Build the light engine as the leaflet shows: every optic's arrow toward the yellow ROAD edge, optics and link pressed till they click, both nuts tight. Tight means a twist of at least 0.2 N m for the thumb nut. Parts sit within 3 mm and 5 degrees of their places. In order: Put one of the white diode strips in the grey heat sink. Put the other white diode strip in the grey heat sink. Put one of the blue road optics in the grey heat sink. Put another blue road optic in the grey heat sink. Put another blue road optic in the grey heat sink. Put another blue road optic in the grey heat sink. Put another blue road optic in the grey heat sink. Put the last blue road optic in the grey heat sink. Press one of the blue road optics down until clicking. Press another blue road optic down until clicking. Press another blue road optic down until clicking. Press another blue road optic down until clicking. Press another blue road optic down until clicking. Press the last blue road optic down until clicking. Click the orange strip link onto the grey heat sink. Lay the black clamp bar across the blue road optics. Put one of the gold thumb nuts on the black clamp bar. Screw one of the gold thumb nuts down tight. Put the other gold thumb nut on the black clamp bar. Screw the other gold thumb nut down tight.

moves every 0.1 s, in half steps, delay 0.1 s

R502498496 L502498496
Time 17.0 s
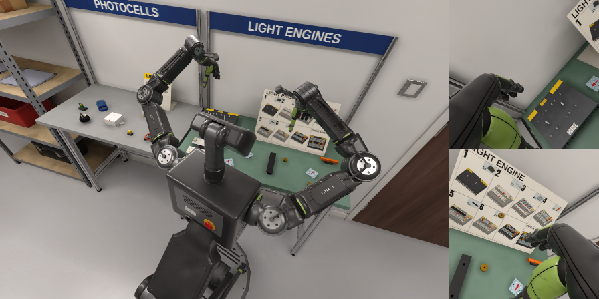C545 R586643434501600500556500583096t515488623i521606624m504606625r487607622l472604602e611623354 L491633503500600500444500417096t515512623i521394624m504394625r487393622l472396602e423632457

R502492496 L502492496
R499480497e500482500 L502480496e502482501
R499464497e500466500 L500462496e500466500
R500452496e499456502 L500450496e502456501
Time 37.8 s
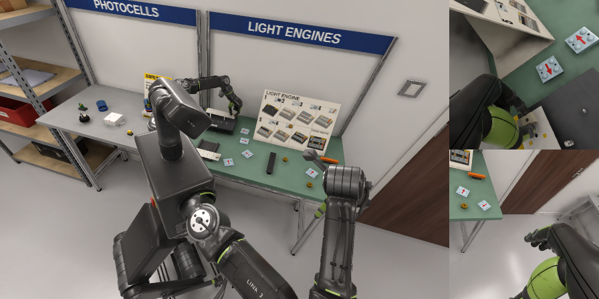C545 R583633325500600500588500547096t515488623i521606624m504606625r487607622l472604602e546629253 L526702529489599502404489524004t515467624i516441625m506455563r490457556l478458551e452640489

L496504498500500496500
L496500498501500494500
L496500498499500493500
L496502498499500493500
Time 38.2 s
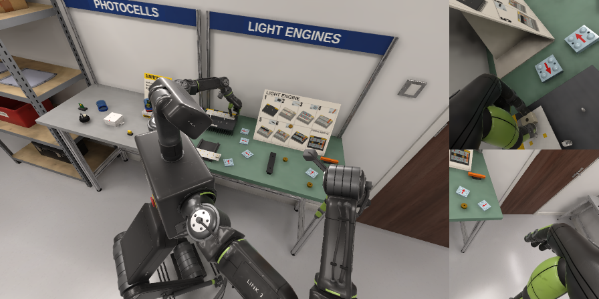C545 R583633325500600500588500547096t515488623i521606624m504606625r487607622l472604602e546629253 L526704530493600502403492524004t515467624i516441625m506455563r490457556l478458551e450641490

hold
hold
hold
Lt500493498i501507498
Lt500499500i500501500
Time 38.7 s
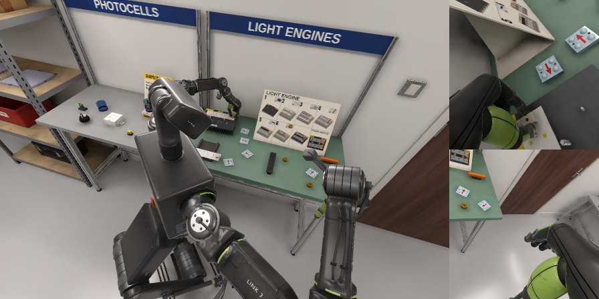C545 R583633325500600500588500547096t515488623i521606624m504606625r487607622l472604602e546629253 L526705529495600501403495524004t515467624i516441625m506455563r490457556l478458551e450642490

Lt500502500i500498500
Lt500504500i499496500
Lt500505500i500496500
hold
Lt500505500
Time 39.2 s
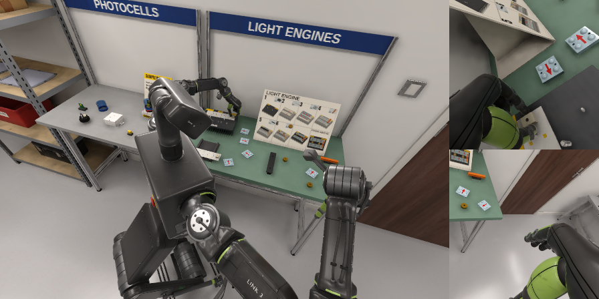C545 R583633325500600500588500547096t515488623i521606624m504606625r487607622l472604602e546629253 L526705529495600501403495524008t515469624i515436625m506455563r490457556l478458551e450642490

Lt500505500
Lt500506501
Lt500506501
L496490498
L496476498t500507501
L498458499
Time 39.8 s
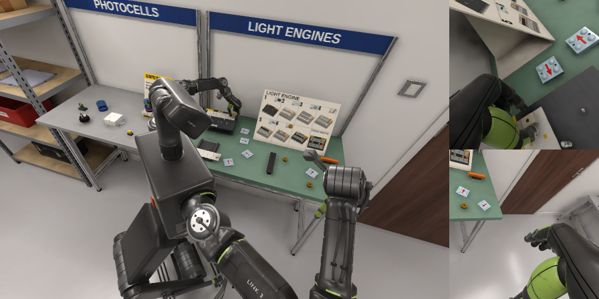C545 R583633325500600500588500547096t515488623i521606624m504606625r487607622l472604602e546629253 L526704529495600501403495524010t515471624i516436626m506455563r490457556l478458551e449641490

L501438498498500499500t500502501m500500502r500501501l500501501
L501430498t500498500i499499500r500503503l500501504
L499434497t500496500m500501507r500502506l500501503e499470497
L499454497m500503506r500501504l501501505
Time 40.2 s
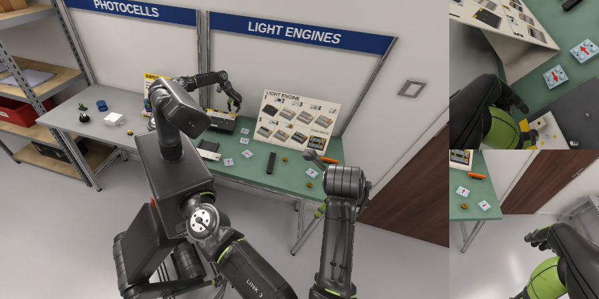C545 R583633325500600500588500547096t515488623i521606624m504606625r487607622l472604602e546629253 L526691530495600501403495524015t515475625i515435626m506455564r490460558l478459553e448636490

L499478497m500501507r500500503l501501504
L499494497m500500505r500500502l501501504
Lr500500502
Lr500500502
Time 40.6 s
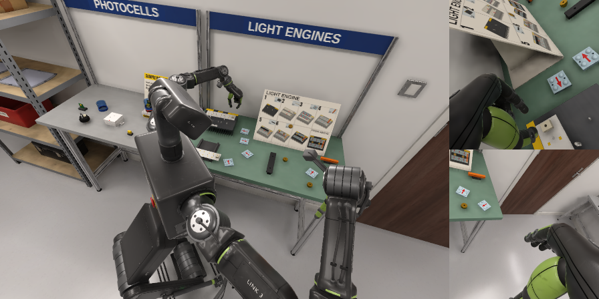C545 R583633325500600500588500547096t515488623i521606624m504606625r487607622l472604602e546629253 L526687529495600501403495524012t515472625i515434626m507457572r490460563l479461558e448634490

Lm500500502r500500502l500500501 B501499503
Lr500500502 B502496513
Lr500500502 B504492528
B507488542
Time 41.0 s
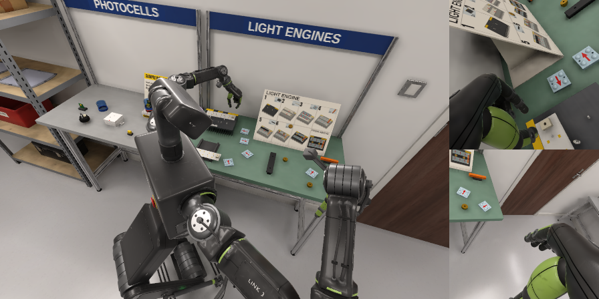C545 R584633327500600500588500548096t515488623i521606624m504606625r487607622l472604602e549629254 L523687530495600501403495523012t515472625i515434626m507457574r490460565l478461559e447634489

B510484554
B512482562
B512481569
B513480572
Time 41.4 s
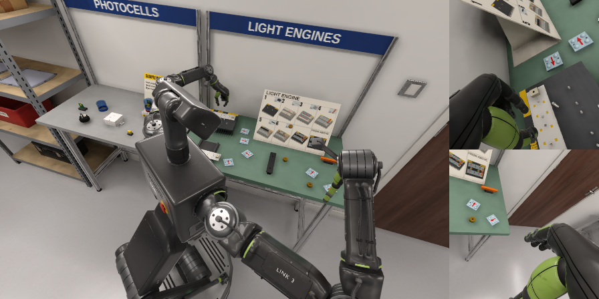C545 R595633345500600500578500563096t515488623i521606624m504606625r487607622l472604602e577629270 L499686534495600500400495505012t515472625i515434626m507457574r490460566l478461559e429634478

B513479572
B512480568
B511482562
B510485553
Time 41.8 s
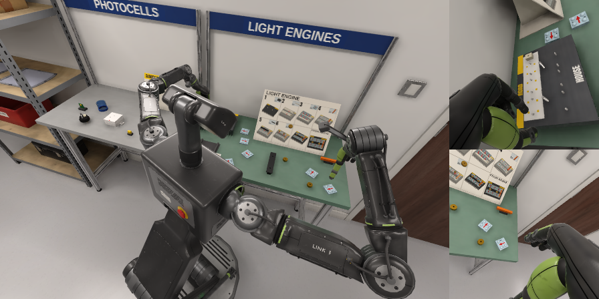C545 R603633367500600500564500577096t515488623i521606624m504606625r487607622l472604602e597629286 L473687534495600499401495486012t515472625i515434626m507457574r490460566l478461559e417635468

B507488542
B505492529
B502496514
L496498498
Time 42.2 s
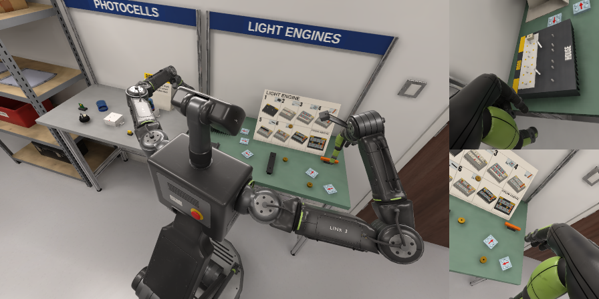C545 R607634383500600500553500585096t515488623i521606624m504606625r487607622l472604602e611629303 L455687530495600498404495472012t515472625i515434626m507457574r490460566l478461559e407634457

hold
hold
hold
hold
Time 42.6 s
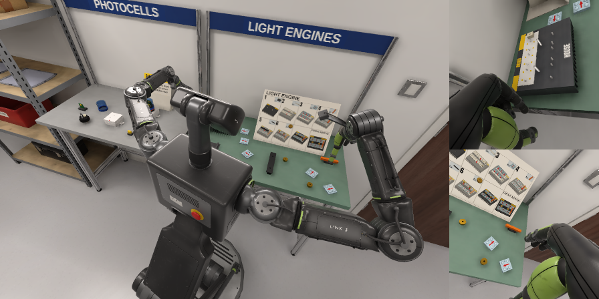C545 R606633383500600500553500585096t515488623i521606624m504606625r487607622l472604602e611629302 L454687530496600498404495472012t515472625i515434626m507457574r490460566l478461559e408635457

hold
hold
hold
L515502470500506500500t500507500i500493500
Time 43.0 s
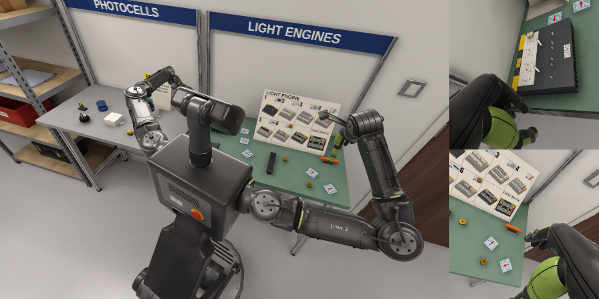C545 R606633383500600500553500585096t515488623i521606624m504606625r487607622l472604602e611629302 L454687530495600498404495472012t515472625i515434626m507457574r490460566l478461559e408635457

L534510441501512498500t500516500i500483500
L547514416501516498500
L554516399501520498500
L559518393501522498500
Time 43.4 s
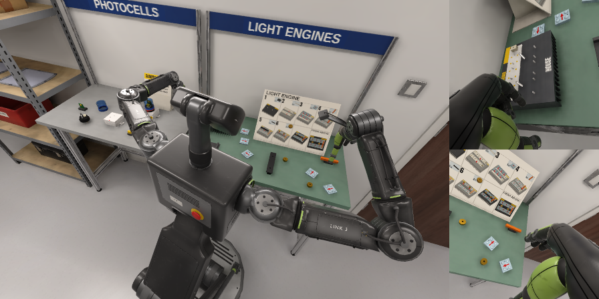C545 R606633383500600500553500585096t515488623i521606624m504606625r487607622l472604602e611629302 L462690517496600499402496482033t515486625i515419626m507457575r490460566l478461559e401635453

L559520393501520498500e474500480
L559520393499520497500
L561520393499522497500
L558520394499522497500
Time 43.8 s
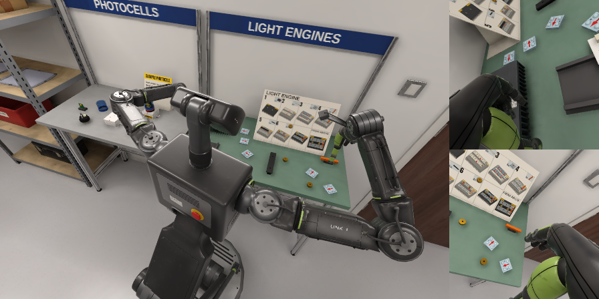C545 R606633383500600500553500585096t515488623i521606624m504606625r487607622l472604602e611629302 L475694493497600500400497498036t515488625i515417626m507457575r490460566l478461559e395636449

L558520394499522497500
L559520393499522497500e515500511
L559520393499520497500e522494516
L558520394499520497500e528498521
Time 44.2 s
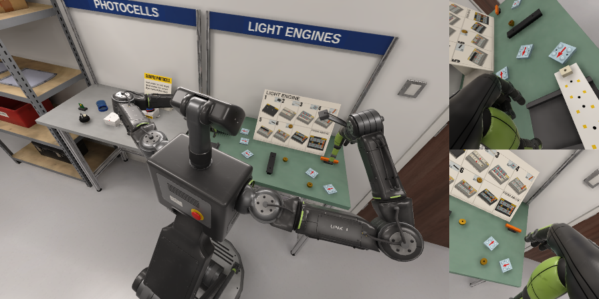C545 R606633383500600500553500585096t515488623i521606624m504606625r487607622l472604602e611629302 L489699470498600500401498514036t515489625i515417626m507457575r490460566l478461559e396637450

L557520398499520497500e541498526
L548516414499518497500
L535510434501514498500
L518506464
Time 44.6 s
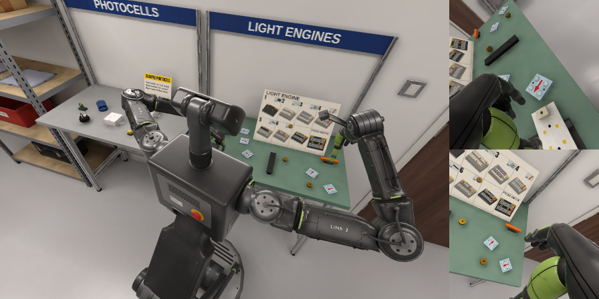C545 R606634383500600500553500585096t515488623i521606624m504606625r487607622l472604602e611629302 L500704450499600500404499528036t515489625i515417626m507457575r490460566l478461559e404636455

L503500488
hold
hold
L498498499
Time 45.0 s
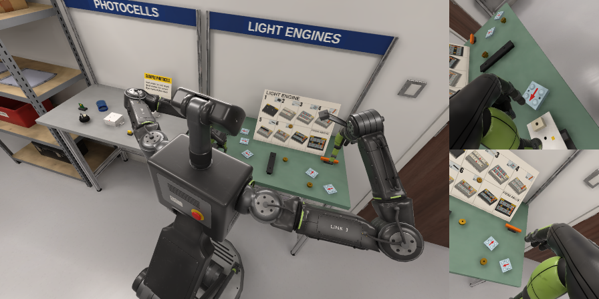C545 R606633383500600500553500585096t515488623i521606624m504606625r487607622l472604602e611629302 L501704447500600501404500530036t515489625i515417626m507457575r490460566l478461559e406636457

hold
L498504499499502497500
L497512501
L497522503499500497500
L496532500
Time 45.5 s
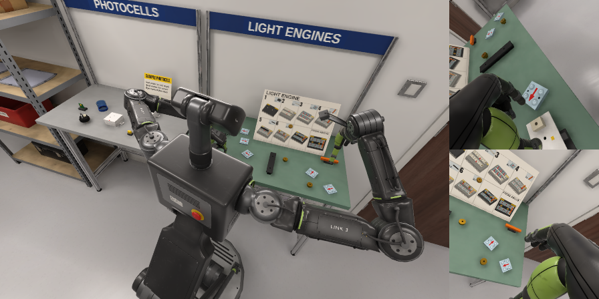C545 R606633383500600500553500585096t515488623i521606624m504606625r487607622l472604602e611629302 L502706448501600500405501530036t515489625i515417626m507457575r490460566l478461559e406637457

L496534498
L498526499
L498516499
hold
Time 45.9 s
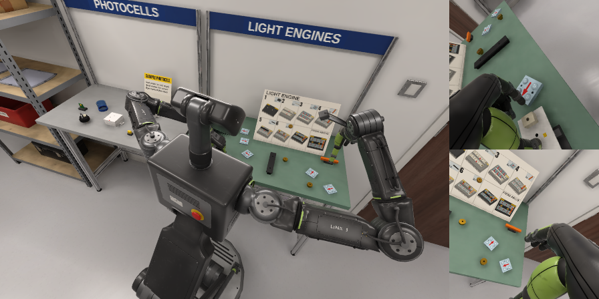C545 R606633383500600500553500585096t515488623i521606624m504606625r487607622l472604602e611629302 L501712448501600499405502530036t515489625i515417626m507457575r490460566l478461559e407640457

hold
hold
L496500498499502502500
L496494498501502503500
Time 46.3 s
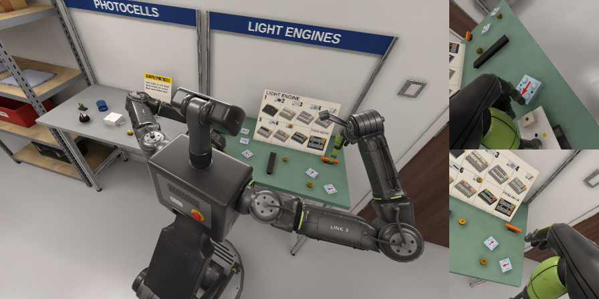C545 R606633382500600500553500585096t515488623i521606624m504606625r487607622l472604602e611629302 L501712448501600500405501530037t515489625i515417626m507457575r490460566l478461559e407640457

hold
hold
hold
Lt500487500i500511500
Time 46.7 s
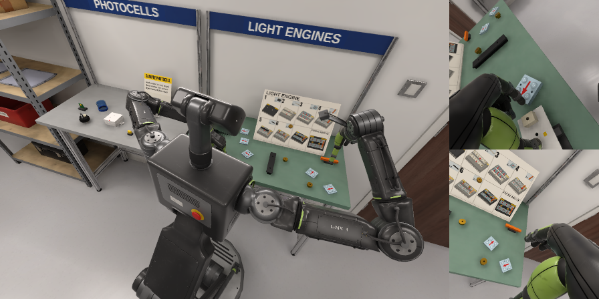C545 R606633383500600500553500585096t515488623i521606624m504606625r487607622l472604602e611629302 L501712448500600500405500531036t515488625i515417626m507457575r490460566l478461559e407640457

hold
Lt500488500i500512500
Lt500498499i500504499
Lt501494498i501508498m500500498r500499498l501500499
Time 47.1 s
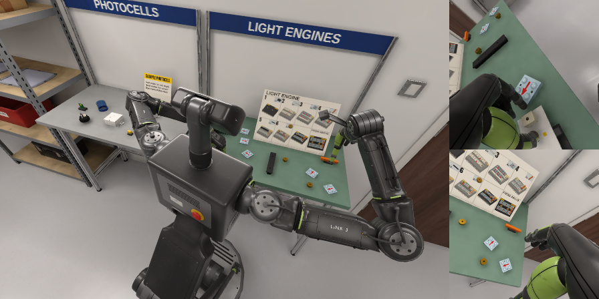C545 R606633383500600500553500585096t515488623i521606624m504606625r487607622l472604602e611629302 L501712448500600500405500531018t515476625i515429626m507457575r490460566l478461559e407640457

Lt500500499i500502500m499500500r500499500l501500500
Lt500496499i500505499m500500499r500500499l500500499
Lt500494499i501507499m500500497r500500497l500500497
Lt500499501i500501500m500500501r500500501l500500501
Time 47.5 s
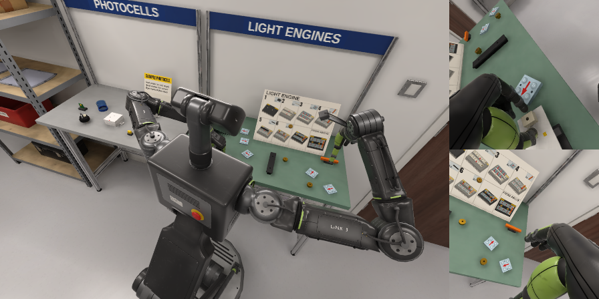C545 R606633383500600500553500585096t515488623i521606624m504606625r487607622l472604602e611629302 L501712448500600500405500531014t515474623i515433625m506457574r490459565l479461559e407640457

Lt500501501i500500501m500500501r500500501l500500501
Li499497501
Lt500498500i500502500
Lt500500501i500499500r500500501
L499500497
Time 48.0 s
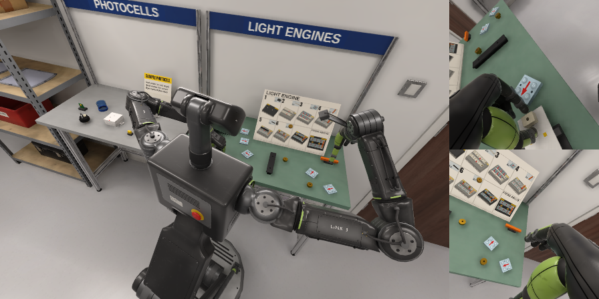C545 R606633383500600500553500585096t515488623i521606624m504606625r487607622l472604602e611629302 L501712448500600500405500531010t515472624i516435625m507457574r490460566l478461559e407640457

L499502497t500501500
hold
hold
Lt500495500i500504500
hold
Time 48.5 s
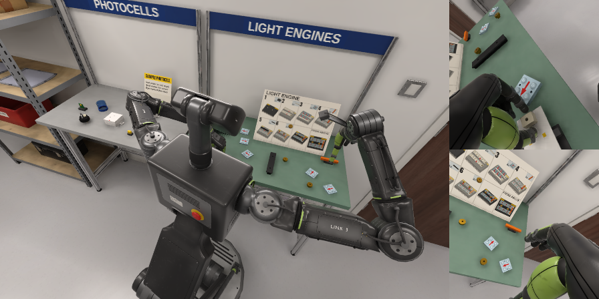C545 R606633383500600500553500585096t515488623i521606624m504606625r487607622l472604602e611629302 L501712448500600500405500531012t515472624i516434625m507457574r490460566l478461559e408640457

L498498499t500495500i500504500
Lt500495500i500504500
Lt500496500i500504500
Lt500501500i500505500
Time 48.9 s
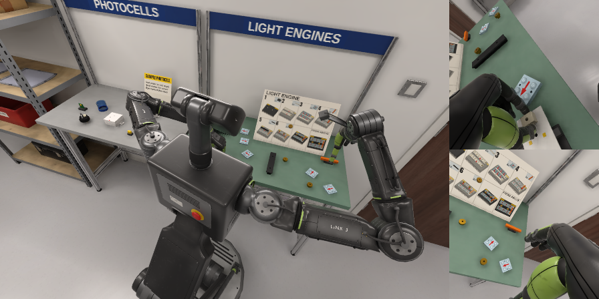C545 R606633383500600500553500585096t515488623i521606624m504606625r487607622l472604602e611629302 L501712448500600500405500531005t515467625i516438625m507457574r490460566l478461559e408640457

Lt500497499i500504499r500500499
Lt500492497i501507497m500500498r500500497l501500498
Lt501489497i501507497m500500497
Lt501488497i502508498m500500497r500500497l501499497
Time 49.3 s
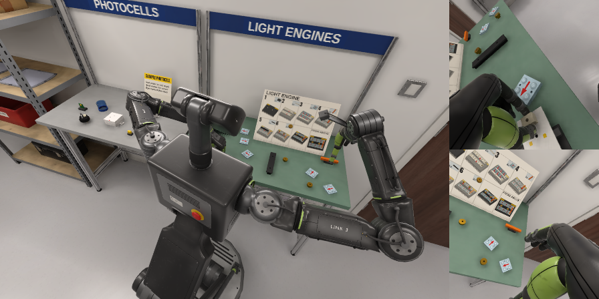C545 R606633383500600500553500585096t515488623i521606624m504606625r487607622l472604602e611629302 L501712448500600500405500531004t515467625i516440625m507457574r490460565l478461559e408640457

Lm500500497r500500497
Lt500490497i501509497m500500497r500500497l501500498
Li501510497m500500497r500500497l500500498
hold
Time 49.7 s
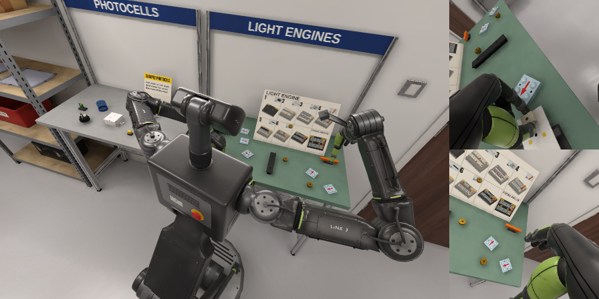C545 R606633383500600500553500585096t515488623i521606624m504606625r487607622l472604602e611629302 L501712448500600500405500531002t515466624i516439625m507457569r490460561l479460555e407640457

Lt501491497m500500497r500499497l500500498
hold
Lm500500497r500499497l500499498
hold
Lm500499498r500499498l500499498
hold
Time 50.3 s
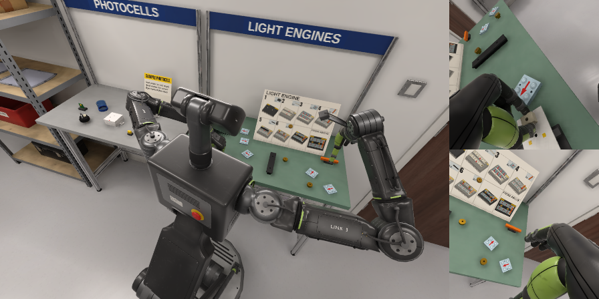C545 R606633383500600500553500585096t515488623i521606624m504606625r487607622l472604602e611629302 L501712448500600500405500531003t515466624i516440626m507456564r490458556l478459551e407640457

hold
Lm500499499r499498499l500499500
L496500500
hold
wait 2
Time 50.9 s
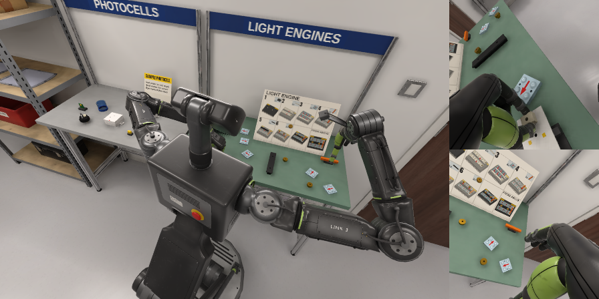C545 R606633383500600500553500585096t515488623i521606624m504606625r487607622l472604602e611629302 L501713448500600500405500531003t515466624i516440626m507455563r490457556l478458551e407640457

L498494499t502487496i502513495
L498490499t502486496i502514495
L499480497
L499470497t502485495
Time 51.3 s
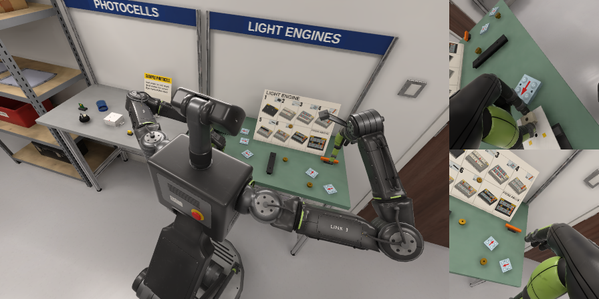C545 R606634383500600500553500585096t515488623i521606624m504606625r487607622l472604602e611629302 L501711448500600500405500531003t515466624i516440625m507455563r490457556l478458551e407639457

L498464499e499482497
L498464499
L498476499499500502500
hold
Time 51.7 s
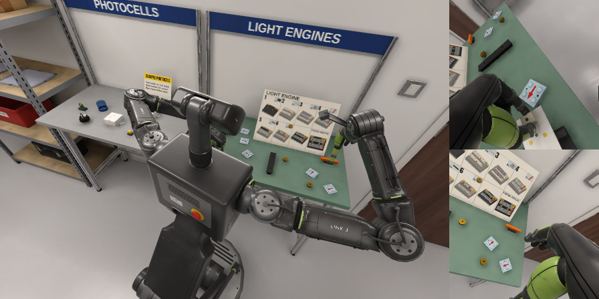C545 R606633383500600500553500585096t515488623i521606624m504606625r487607622l472604602e611629302 L501705448500600500405500531003t516466624i516440625m507455563r490457556l478458551e406636456

hold
hold
L501490529
L506482561499498502500
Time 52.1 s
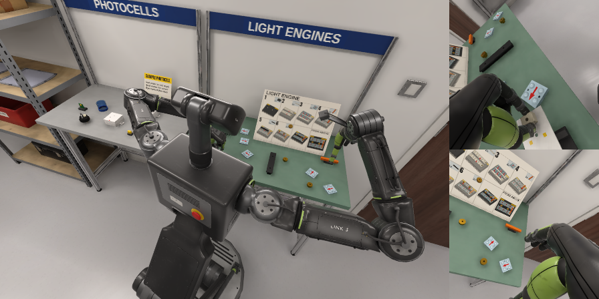C545 R606634383500600500553500585096t515488623i521606624m504606625r487607622l472604602e611629302 L501704448499600500405499531003t516466624i516440625m507455563r490457556l478458551e406636457

L510476589501498503500
L513476608501498503500
L514474615500498504500e544490519
L512474614500498504500
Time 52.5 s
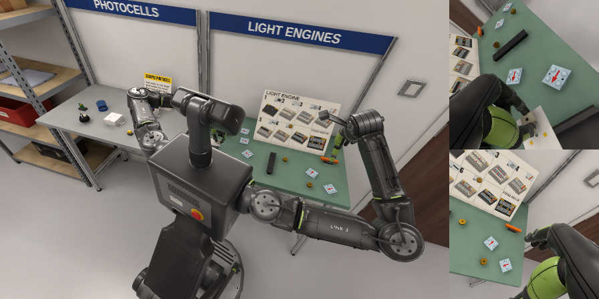C545 R606633383500600500553500585096t515488623i521606624m504606625r487607622l472604602e611629302 L503700466497600500404498529003t516466624i516440625m507455563r490457556l478458551e410636459

L512472614503498503500
L512474614502498505500
L513482612
L512490609501498503500e590506519
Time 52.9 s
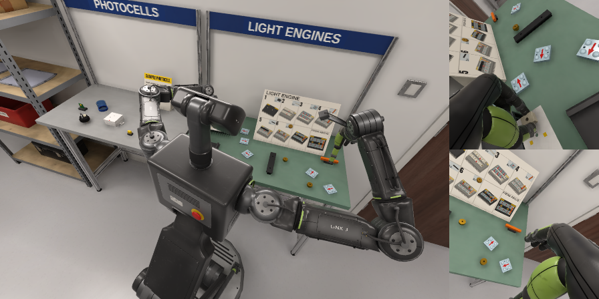C545 R606633383500600500553500585096t515488623i521606624m504606625r487607622l472604602e611629302 L507694495494600500404494528003t516466624i516440625m507455563r490457556l478458551e427636464

L509500595503498503500e589508512
L508504573503498503500e581510504
L502506540
hold
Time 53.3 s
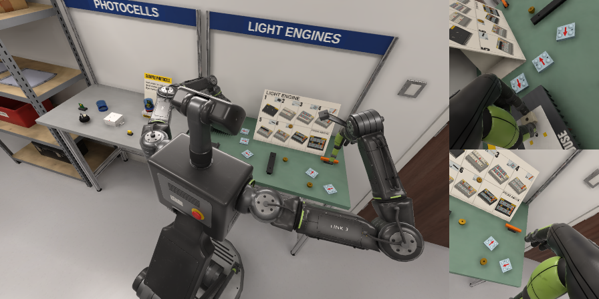C545 R606634383500600500553500585096t515488623i521606624m504606625r487607622l472604602e611629302 L509694513492600500404492528003t516466624i516440625m507455563r490457556l478458551e442638466

hold
L496498498502498501500
hold
hold
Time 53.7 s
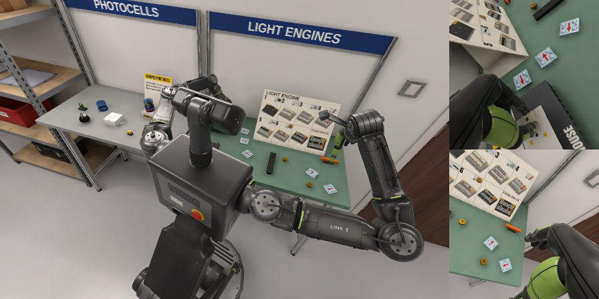C545 R606633382500600500553500585096t515488623i521606624m504606625r487607622l472604602e611629302 L509694514492600501404492527003t516466624i516440625m507455563r490457556l478458551e444638466

L521504492502500501500
L543508486504502502500
L554510482506502502500
L548512484504502500500
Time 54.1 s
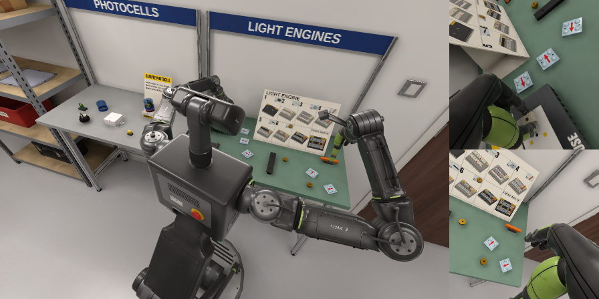C545 R606633383500600500553500585096t515488623i521606624m504606625r487607622l472604602e611629302 L515696513491600502404490527003t516466624i516440625m507455563r490457556l478458551e448639466

L528520490t500485495
L506526496
L496516498
L496504498
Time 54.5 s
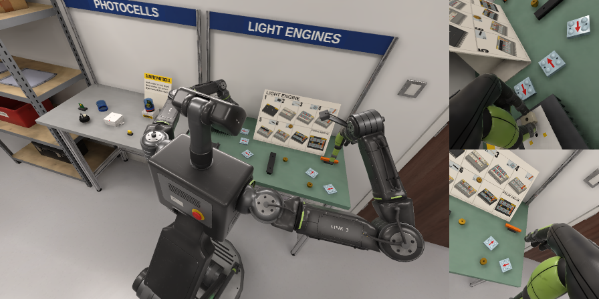C545 R607634383500600500553500585096t515488623i521606624m504606625r487607622l472604602e611629302 L521701511491600504405490528003t515466624i516440625m507455563r490457556l478458551e451642466

hold
hold
L498498499499494502500
L500498500498490504500
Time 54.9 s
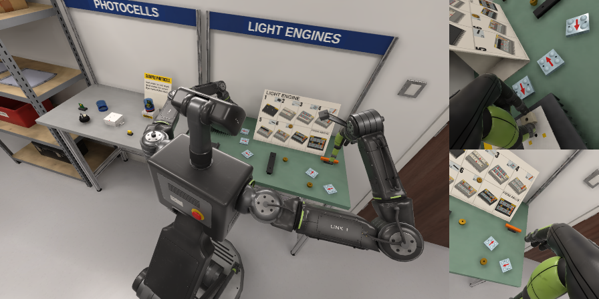C545 R606633383500600500553500585096t515488623i521606624m504606625r487607622l472604602e611629302 L521701511491600504404490527003t515466624i516440625m507455563r490457556l478458551e451642466

L498502499498492504500
L498508499
L496510498498500499500
L496508498499500497500
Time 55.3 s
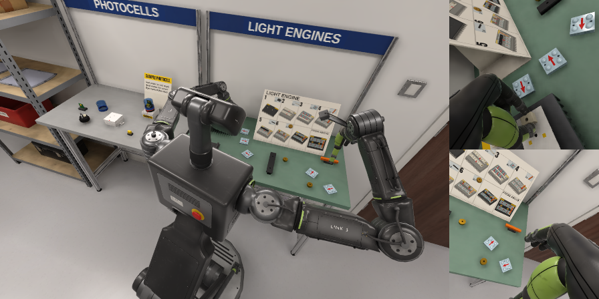C545 R606633383500600500553500585096t515488623i521606624m504606625r487607622l472604602e611629302 L521703511489599502403489523003t515466624i516440625m507455563r490457556l478458551e452642466

L496506498500500496500
L496502498499500493500
L496502500499500493500
L496502500498500495500
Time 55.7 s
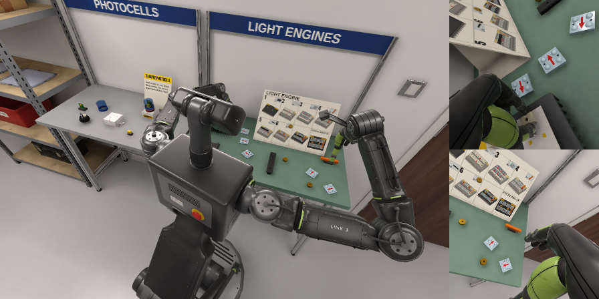C545 R606634383500600500553500585096t515488623i521606624m504606625r487607622l472604602e611629302 L521704511492600501403492523003t515466624i516440625m507455563r490457556l478458551e450644466

hold
L496500498501500498500
hold
hold
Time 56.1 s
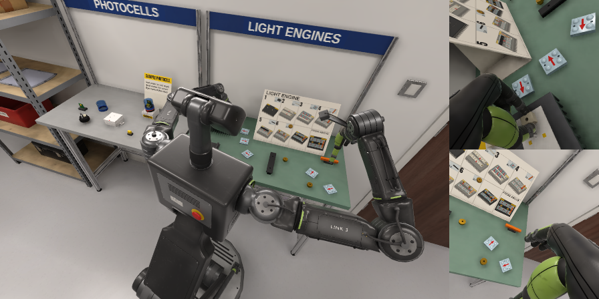C545 R606633383500600500553500585096t515488623i521606624m504606625r487607622l472604602e611629302 L521704511495600501403495523003t515466624i516440625m507455563r490457556l478458551e449645466

Lt502489497i502510497
Lt501496499i501503499
Lt500501500i500499500
Lt500503500i499497500
Lt500505500i499496500
hold
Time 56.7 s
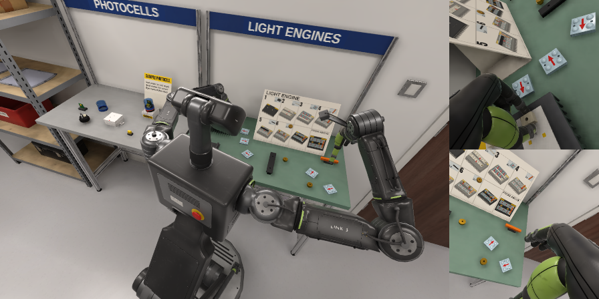C545 R606634383500600500553500585096t515488623i521606624m504606625r487607622l472604602e611629302 L521705511495600501403495523006t515467624i515437625m507455563r490457556l478458551e449645466

hold
Lt500505501
L496496500t500511501i500496500m500500502r500501502l500501501e504492500
L496484500t500526500i500483500m500502504r500502504l501502503
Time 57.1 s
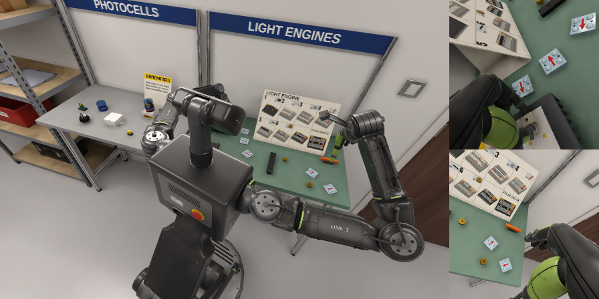C545 R607634382500600500553500585096t515488623i521606624m504606625r487607622l472604602e611629302 L521705511495600501403495523008t515468624i515435625m507455563r490457556l478458551e449644466

L499466497t500533499i500480500m500501508r501504505l501502506
L507452483500502500500t500533498m500502508r500502506l500501503
L526448465499504497500t500511499m499500506r500500504l500500502
L549466442500506496500t500496501m499500503r500499503l500500502
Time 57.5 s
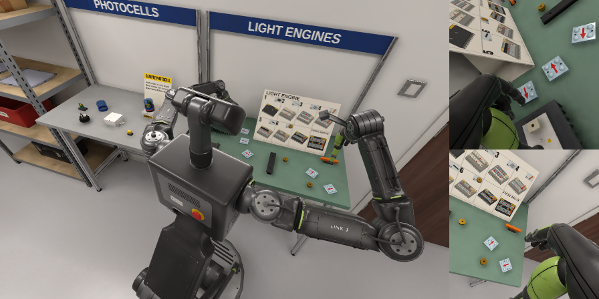C545 R606633383500600500553500585096t515488623i521606624m504606625r487607622l472604602e611629302 L523696508495600501403495525051t515502623i515415625m507457572r490460563l478460556e448639466

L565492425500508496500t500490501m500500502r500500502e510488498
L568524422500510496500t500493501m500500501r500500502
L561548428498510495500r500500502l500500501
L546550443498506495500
